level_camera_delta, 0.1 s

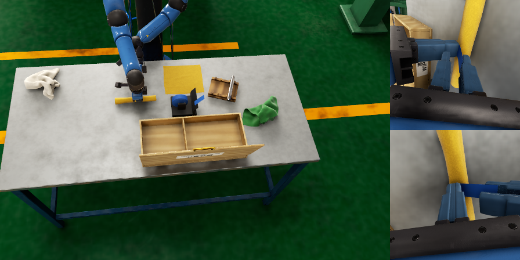R -179 1419 943, -2 99 15, -11 -16 98, 0. L -182 1396 989, 8 61 -79, -6 80 60, 18. Base. Camera 2312, 7 88 48, 100 -8 0

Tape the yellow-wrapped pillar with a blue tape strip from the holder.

R499503501500500500500 L500499502500500500500 B500500500
